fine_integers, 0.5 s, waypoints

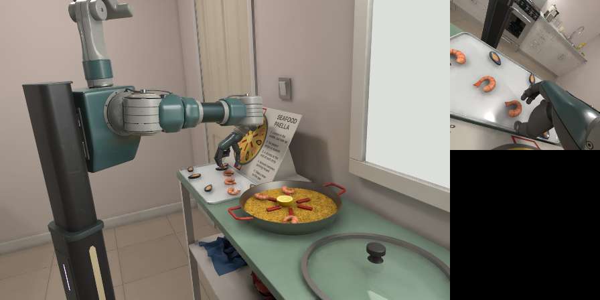R 556 -43 46, -1 1 -100, -76 64 1, 47, tips 15 16 125, 24 77 126, 6 77 126, -10 40 66, -21 39 60. Base. Camera -451 -848 475, 75 61 -27, 61 -79 -7
55634,-4293,4647,13222,-28451,-146,4650,1475,1585,12452,2414,7726,12573,570,7743,12573,-955,4044,6597,-2130,3880,5985,0,0,0

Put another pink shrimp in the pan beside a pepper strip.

54559,-4553,1990,13837,-28149,-165,4719,1509,1615,12454,2412,7805,12573,572,7734,12574,-956,4046,6612,-2107,3882,5987,-1,11,0
